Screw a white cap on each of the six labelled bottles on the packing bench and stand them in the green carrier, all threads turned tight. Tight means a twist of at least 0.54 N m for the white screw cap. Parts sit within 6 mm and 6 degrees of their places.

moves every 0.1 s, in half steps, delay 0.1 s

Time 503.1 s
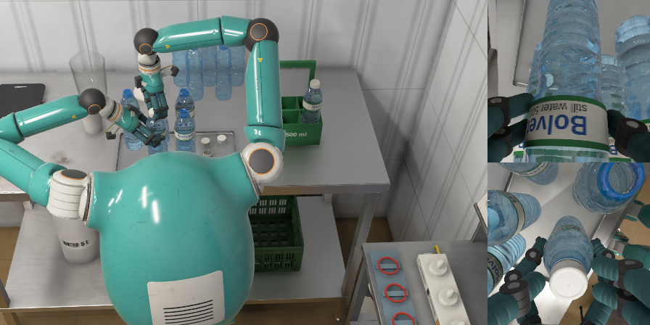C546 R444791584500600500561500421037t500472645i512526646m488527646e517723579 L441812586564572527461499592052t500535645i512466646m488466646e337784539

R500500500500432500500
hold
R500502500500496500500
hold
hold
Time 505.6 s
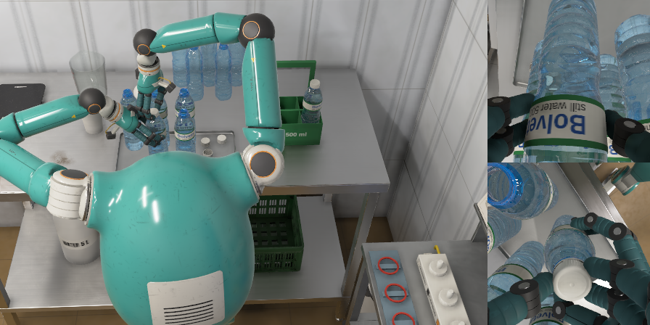C546 R443792585500600500449500414021t500482644i512519645m488518645e514714570 L441812586564571527462500592048t500532644i512467646m488468646e337784538

R500500500500532500500
R499500502500530500500m500470485
R499500502500522500500
R499500502500516500500
R499500502502514501500
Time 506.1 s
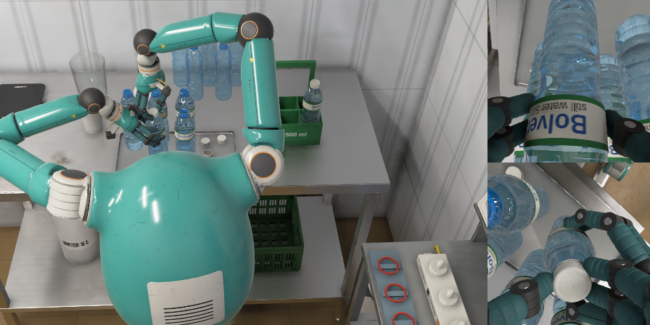C546 R443792585500600500430500429021t500481644i512519645m488519646e513712568 L441812586565571526463500593048t500532644i512467646m488468646e337784538

R499500502502512501500
R501500503500512500500
R501500503501514498500
R499500502501514498500
R500500500500498500500 L500500500500500500500
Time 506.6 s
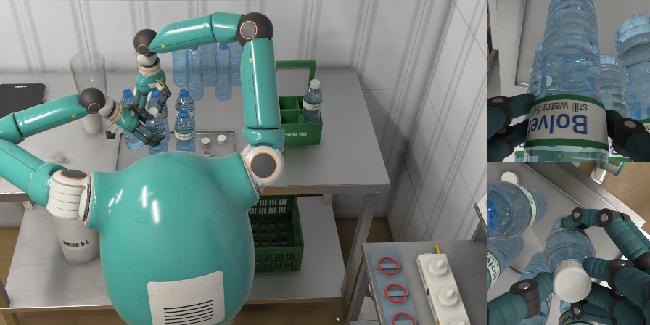C546 R444792585500600501424501436020t500481644i512518645m488519646e512711567 L441812586565571526463500593048t500533645i512467646m488468646e337784538

hold
hold
hold
hold
Lt500470489i500525493m500524493
